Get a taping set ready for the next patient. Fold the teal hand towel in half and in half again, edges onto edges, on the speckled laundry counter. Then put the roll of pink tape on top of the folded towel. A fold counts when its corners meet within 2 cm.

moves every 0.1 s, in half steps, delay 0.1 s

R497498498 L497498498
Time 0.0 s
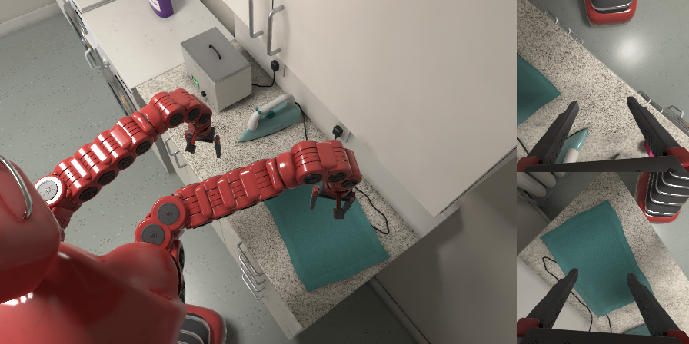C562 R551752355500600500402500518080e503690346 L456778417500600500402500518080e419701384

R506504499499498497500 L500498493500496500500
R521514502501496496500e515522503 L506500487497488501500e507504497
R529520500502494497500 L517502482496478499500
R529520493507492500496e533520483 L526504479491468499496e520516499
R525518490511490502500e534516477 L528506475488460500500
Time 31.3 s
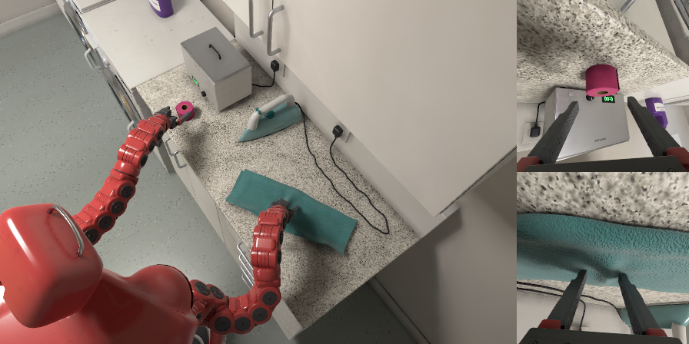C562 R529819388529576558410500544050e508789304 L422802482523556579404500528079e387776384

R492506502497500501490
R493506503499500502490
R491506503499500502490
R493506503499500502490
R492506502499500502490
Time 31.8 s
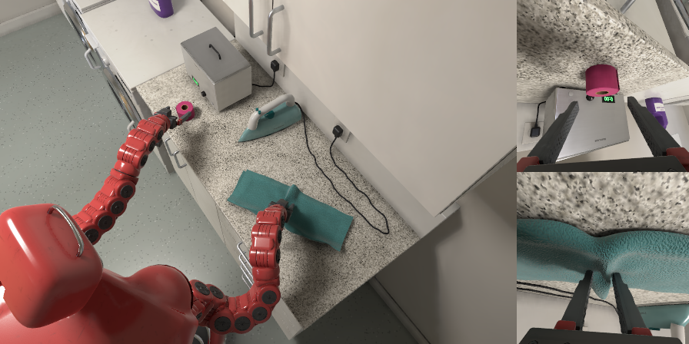C562 R528819389529576558410500545025e508789305 L422802482523556579404500528079e387776384

R492506502499500502490
R492506502499500502490
R492506502497500501493
R492506502499500502493
R494504501
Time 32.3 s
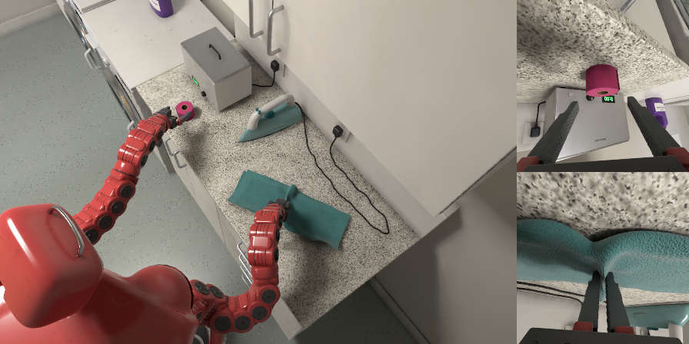C562 R527819390529576558411501545006e507789306 L422802482523556579404500528079e387776384

R497502501
R498500499
R498496499
R498488499499500502490
R498478499
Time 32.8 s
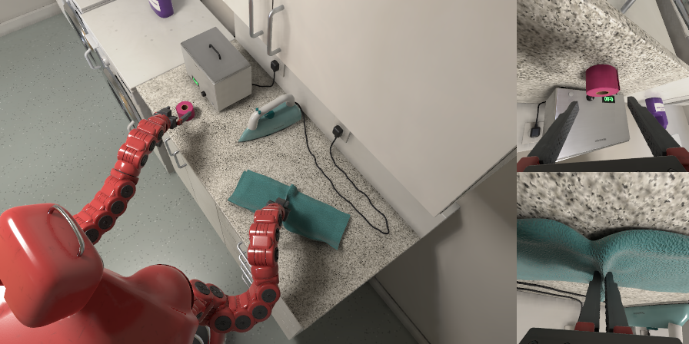C562 R527818390529576558411500545005e507789306 L422802483523557579404500528079e387776384

R498468499
R498464499e511472505
R497474498e509476501
Re504486501
hold
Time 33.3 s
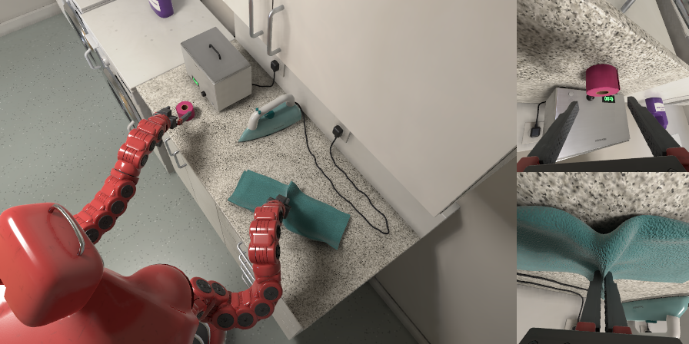C562 R526813390529576558411500545005e509784307 L422802483523556579404500528079e387776384

hold
hold
R498512499
R498524499
R498528499
R499522497500500500510
